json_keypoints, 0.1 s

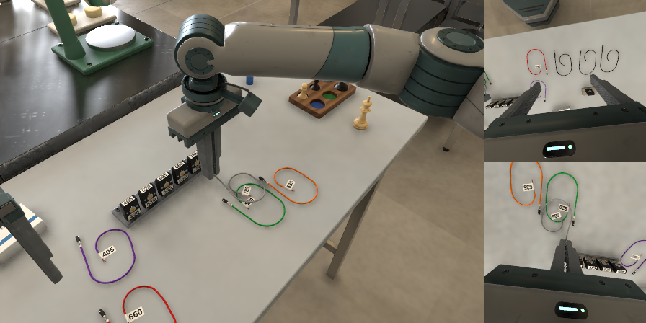R 765 -128 44, 0 0 -100, 0 100 0, 5. L 695 252 183, 0 0 -100, 0 100 0, 128. Camera 418 180 558, 45 -52 -73, -74 -67 2
{"right": {"points": [765.7, -128.3, 164.5, 765.5, -141.0, 44.5, 765.4, -115.9, 44.5]}, "left": {"points": [694.9, 252.0, 303.2, 694.6, 326.1, 183.2, 694.7, 178.1, 183.2]}}

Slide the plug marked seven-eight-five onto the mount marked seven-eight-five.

{"right": {"points": [772.4, -128.4, 164.5, 772.8, -138.7, 44.5, 772.7, -118.7, 44.4]}, "left": {"points": [694.6, 252.1, 303.2, 694.4, 326.2, 183.3, 694.5, 178.2, 183.2]}}
